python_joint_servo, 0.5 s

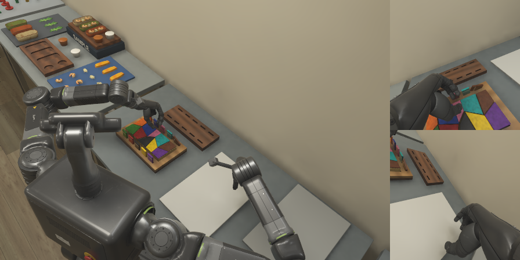R joints 120 84 -104 133 76 -68 43, 392 -298 112, 0 1 -100, 98 18 0, 34, tips 15 13 124, 15 81 126, 6 43 74, -10 40 66, -22 39 60. L joints 88 51 -73 117 74 -65 57, 473 103 114, -10 -31 -94, -96 28 1, 16, tips 15 -31 124, 24 -62 125, 6 -63 125, -10 -40 66, -21 -39 59. Torso joints 253. Base. Camera -225 -393 986, 63 28 -73, 47 -88 6
right.servo_j([2.100, 1.466, -1.819, 2.326, 1.326, -1.189, 0.746])
right.gripper.move(0.034)
right.move_thumb(0.015, 0.013, 0.124)
right.move_index(0.015, 0.081, 0.126)
right.move_middle(0.006, 0.043, 0.074)
right.move_ring(-0.010, 0.040, 0.066)
right.move_little(-0.022, 0.039, 0.060)
left.servo_j([1.529, 0.895, -1.279, 2.035, 1.286, -1.138, 1.001])
left.gripper.move(0.016)
left.move_thumb(0.015, -0.031, 0.124)
left.move_index(0.024, -0.062, 0.125)
left.move_middle(0.006, -0.063, 0.125)
left.move_ring(-0.010, -0.040, 0.066)
left.move_little(-0.021, -0.039, 0.059)
torso.move(0.253)
base.move(0.000, 0.000, 0.000)

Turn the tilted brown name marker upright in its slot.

right.servo_j([2.106, 1.467, -1.814, 2.326, 1.333, -1.195, 0.744])
right.move_little(-0.021, 0.039, 0.060)
left.servo_j([1.476, 0.711, -1.317, 1.897, 1.236, -1.013, 1.060])
left.gripper.move(0.019)
left.move_thumb(0.015, -0.030, 0.124)
left.move_index(0.024, -0.063, 0.125)
left.move_middle(0.006, -0.064, 0.125)
left.move_ring(-0.010, -0.040, 0.067)
torso.move(0.251)
